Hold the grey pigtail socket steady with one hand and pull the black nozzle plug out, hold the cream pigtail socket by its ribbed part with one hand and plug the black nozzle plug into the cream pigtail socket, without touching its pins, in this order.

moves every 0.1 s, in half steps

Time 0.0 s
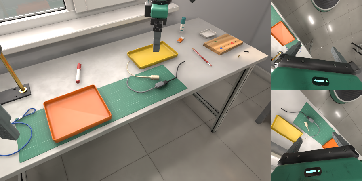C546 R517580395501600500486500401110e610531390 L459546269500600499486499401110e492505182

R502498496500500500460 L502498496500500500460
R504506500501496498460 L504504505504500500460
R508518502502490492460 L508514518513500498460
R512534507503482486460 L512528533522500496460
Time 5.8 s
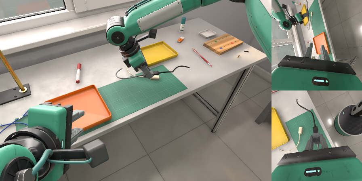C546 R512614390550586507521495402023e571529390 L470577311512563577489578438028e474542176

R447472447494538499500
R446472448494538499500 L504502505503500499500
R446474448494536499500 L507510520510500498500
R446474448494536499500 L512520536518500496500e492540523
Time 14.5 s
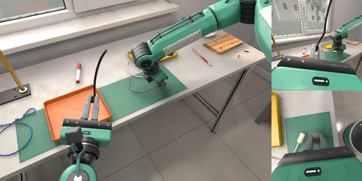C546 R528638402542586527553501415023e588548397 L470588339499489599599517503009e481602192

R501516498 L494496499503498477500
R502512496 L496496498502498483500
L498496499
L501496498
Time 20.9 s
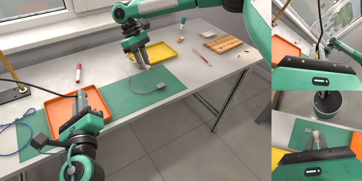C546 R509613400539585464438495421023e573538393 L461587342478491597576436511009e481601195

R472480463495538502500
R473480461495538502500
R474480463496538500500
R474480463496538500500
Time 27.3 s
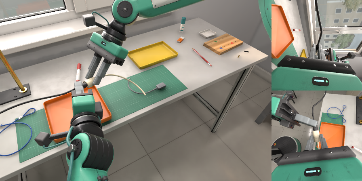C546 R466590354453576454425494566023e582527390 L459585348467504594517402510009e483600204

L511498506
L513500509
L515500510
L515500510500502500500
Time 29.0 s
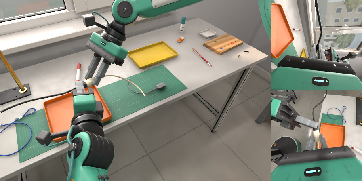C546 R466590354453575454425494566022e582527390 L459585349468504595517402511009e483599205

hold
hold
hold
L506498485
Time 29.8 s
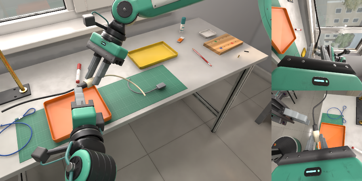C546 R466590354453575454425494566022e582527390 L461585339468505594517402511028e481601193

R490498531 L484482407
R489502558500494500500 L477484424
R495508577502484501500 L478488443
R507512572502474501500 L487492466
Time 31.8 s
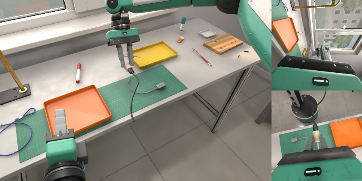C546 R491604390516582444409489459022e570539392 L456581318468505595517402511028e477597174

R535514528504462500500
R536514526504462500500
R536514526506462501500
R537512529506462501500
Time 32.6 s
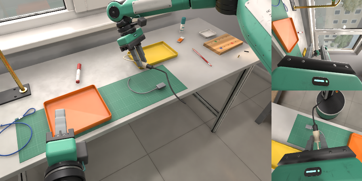C546 R506612404542585468449493414022e569538392 L456582318468505595517402511028e477597174

R534510530506462501500
R534512530504462500500
R534514530504462500500
R534514530504462500500
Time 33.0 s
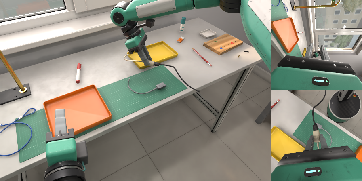C546 R513615411549586484475495403022e571538393 L456581318468505595517402511028e477597174

R534512530506462501500
R532516529506462501500
R531526530504460502500
R527544526504466502500
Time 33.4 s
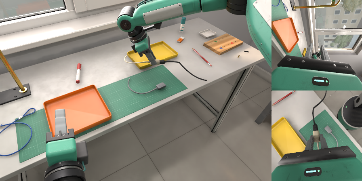C546 R520620418550587501504498400022e578540394 L456581318468505595517402511028e477597174

R520568518504478500500
R513576509503488499500
R505564503
R501544498
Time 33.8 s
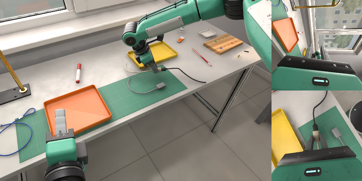C546 R522635421550586507515499401022e576544395 L456582318468505595517402511028e477597174

R502530496
R504522497
R501516498
R501508498
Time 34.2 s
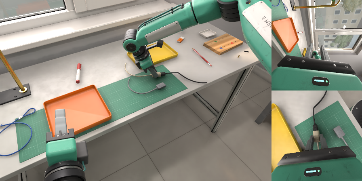C546 R523640421550586507515500401022e573545395 L456581318468505595517402511028e477597174

hold
hold
hold
R504498497500500500525
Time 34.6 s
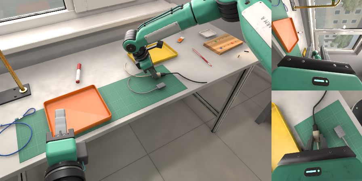C546 R522641421550586507515500401024e573546395 L456581318468505595517402511028e477597174

hold
hold
R501496498
R501484498
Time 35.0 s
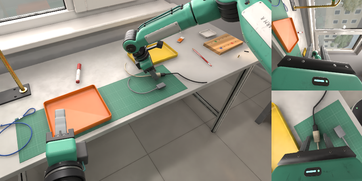C546 R523641421550586507515499401047e573546395 L456582318468505595517402511028e477597174

R502462496
R504436497
R504412497
R504410497
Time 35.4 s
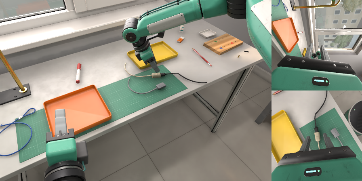C546 R522627421549587507515500401047e578543395 L456581318468505595517402511028e477597174

R504424497
R504450497
hold
hold
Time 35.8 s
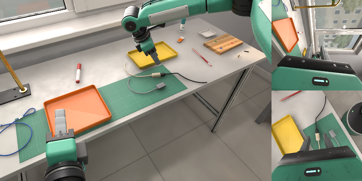C546 R523619421550587507515500401047e582541395 L456582318468505595517402511028e477597174

hold
hold
hold
hold
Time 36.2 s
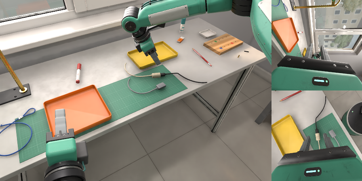C546 R523619421550586507515500401047e582541395 L456581318468505595517402511028e477597174

hold
hold
hold
hold
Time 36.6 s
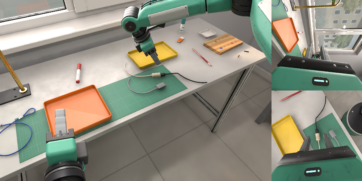C546 R523619421550586507515500401047e582541395 L456581318468505595517402511028e477597174

done
